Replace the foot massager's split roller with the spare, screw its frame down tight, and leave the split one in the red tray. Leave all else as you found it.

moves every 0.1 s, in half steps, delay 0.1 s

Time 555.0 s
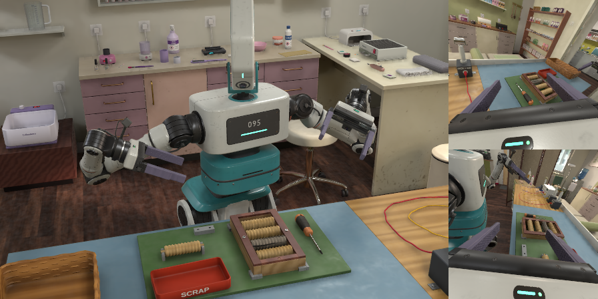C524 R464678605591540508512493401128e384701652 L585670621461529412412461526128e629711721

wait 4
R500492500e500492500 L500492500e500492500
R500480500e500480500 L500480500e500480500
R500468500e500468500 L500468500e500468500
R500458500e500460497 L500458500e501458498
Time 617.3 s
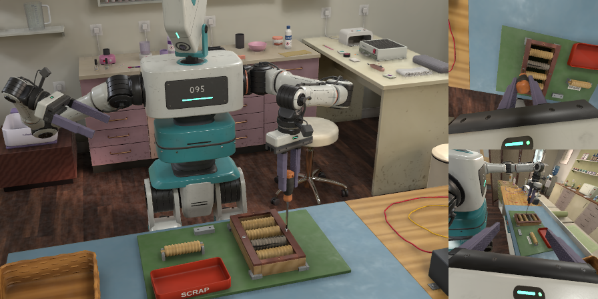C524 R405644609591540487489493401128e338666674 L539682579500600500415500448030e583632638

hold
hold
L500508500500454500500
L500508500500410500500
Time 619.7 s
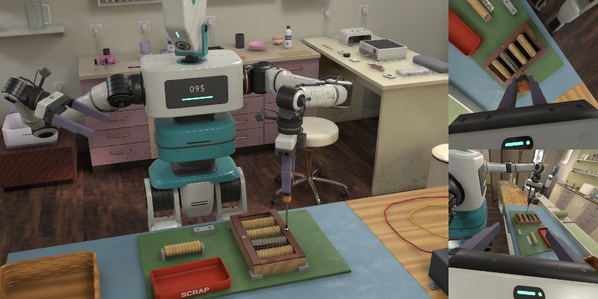C524 R405644609591540487489493401128e339665675 L539682579500600500523500597030e582632637

L503508500500394500500e504498505
L503508500500400500500
L501508498500438500500
L500508500500478500500
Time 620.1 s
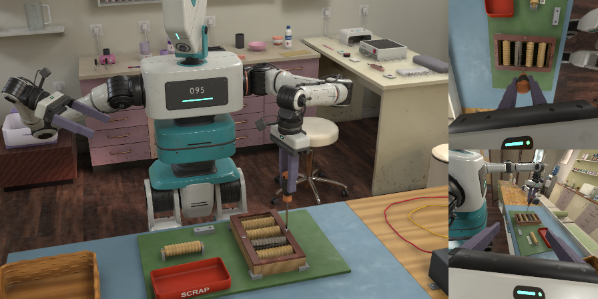C524 R405644609591540487489493401128e338666674 L539682579500600500452500588030e583631638

hold
hold
L501498498500504500500
L501490498500518500500
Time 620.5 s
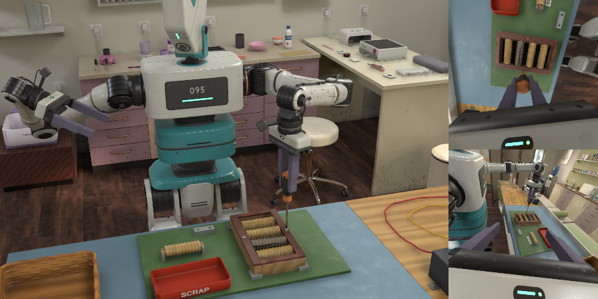C524 R405644609591540487489493401128e338666674 L539682579500600500449500586030e583631638

L500490500498554499500
L499494502498590499500
L500498500501604498500e500500500
L500500500501608498500
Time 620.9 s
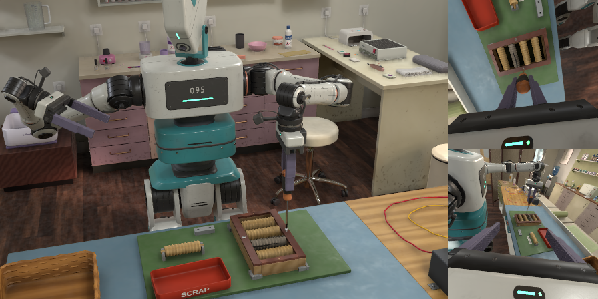C524 R405644609591540487489493401128e338666674 L539680579500600499497501600030e583631638

L499502502500608500500
L499500502500608500500e500498500
L500500500501608498500
L500500500501608498500
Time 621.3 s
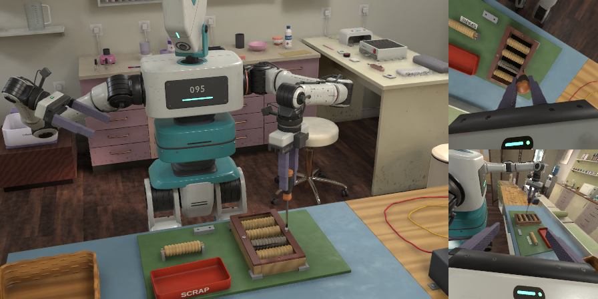C524 R405644609591540487489493401128e339666674 L539680579500600500572500570030e583631638

L500500500500608500500
L500500500500608500500
L499500502500608500500e500496500
L499500502500608500500
